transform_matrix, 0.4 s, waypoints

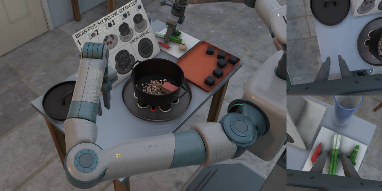R 728 -304 27, 21 5 -98, 26 -97 0, 50. L 513 363 184, 1 0 -100, -1 -100 0, 29. Base. Camera -74 797 1040, 45 -50 -74, -74 -67 0
right matrix: 0.944 0.258 0.205 0.728 0.253 -0.966 0.051 -0.304 0.212 0.004 -0.977 0.027; gripper: 0.050
left matrix: 1.000 -0.006 0.007 0.513 -0.006 -1.000 -0.004 0.363 0.007 0.004 -1.000 0.184; gripper: 0.029
base: 0.000 0.000 0.000

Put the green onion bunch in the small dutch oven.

right matrix: 0.944 0.265 0.196 0.729 0.259 -0.964 0.055 -0.304 0.203 -0.001 -0.979 0.027; gripper: 0.044
left matrix: 1.000 -0.006 0.008 0.514 -0.006 -1.000 -0.004 0.363 0.008 0.004 -1.000 0.184
